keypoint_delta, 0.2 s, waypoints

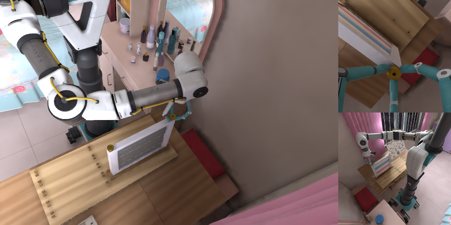R 139 797 507, 0 100 0, 73 0 68, 21, tips 0 -17 199, 13 10 199, -16 7 200. Base. Camera 1109, 13 83 54, 99 -15 0

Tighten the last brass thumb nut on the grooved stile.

R500500499519500485481500517t500498500i501498500m499501500 B500500500
